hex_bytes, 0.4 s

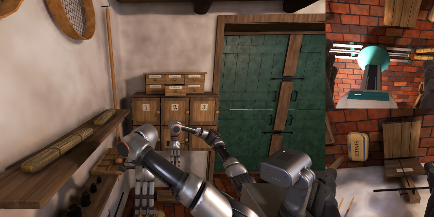R 80 591 936, 0 100 1, -2 1 -100, 126, tips 0 -76 145, 23 102 129, 0 74 147, -23 102 129. L -63 442 464, 0 100 1, 2 -1 100, 126, tips 0 76 145, 23 -74 147, 0 -74 147, -23 -74 147. Base. Camera 633, 0 23 97, 100 1 0

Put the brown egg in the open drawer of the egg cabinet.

80080080080080080000080080080080080080080080080080080080080080080080080080000080080080080080080080080080080080080080039F80B
